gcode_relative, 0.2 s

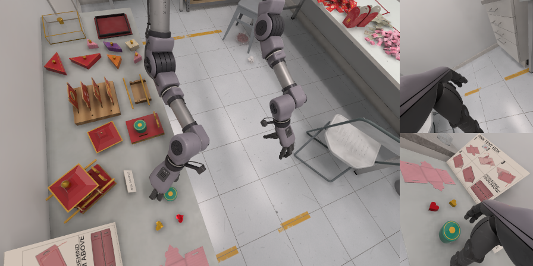R 496 -517 870, -1 0 -100, 26 -97 -1, 82, tips 15 -2 125, 25 95 126, 5 95 125, -11 40 66, -27 38 59. L 609 -14 815, 0 0 -100, -100 0 0, 96, tips 15 12 123, 26 -105 124, 5 -106 125, -16 -106 122, -40 -102 103. Base. Camera 609 -538 1570, -29 32 -90, 58 81 10

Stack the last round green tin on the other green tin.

T1 G91 G1 X20.1 Y-2.3 Z-2.6 A0.0 B0.0 C0.0 S81.6
